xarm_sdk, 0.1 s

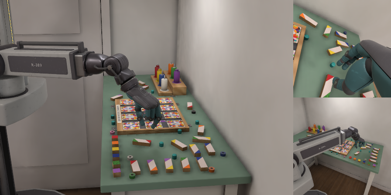R 643 -115 81, 0 0 -100, 97 -23 0, 27, tips 15 27 122, 24 68 123, 7 68 123, -9 31 78, -18 32 70. Base. Camera 814 -1173 557, -16 93 -34, 99 17 0
arm.set_servo_cartesian([643.3, -115.1, 80.5, 179.9, 0.0, 76.5])
arm.set_gripper_position(243)
arm.move_thumb(14.9, 26.6, 122.3)
arm.move_index(23.7, 68.3, 123.4)
arm.move_middle(6.5, 68.2, 123.0)
arm.move_ring(-9.0, 31.3, 78.3)
arm.move_little(-18.3, 31.9, 70.1)
base.move(0.0, 0.0, 0.0)

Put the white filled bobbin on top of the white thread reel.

arm.set_servo_cartesian([628.4, -163.9, 72.5, 180.3, 0.2, 75.8])
arm.set_gripper_position(244)
arm.move_thumb(14.8, 26.7, 122.3)
arm.move_middle(6.5, 68.6, 123.0)
arm.move_ring(-9.0, 31.2, 77.7)
arm.move_little(-17.9, 32.1, 70.7)
base.move(-0.1, 0.0, 0.0)
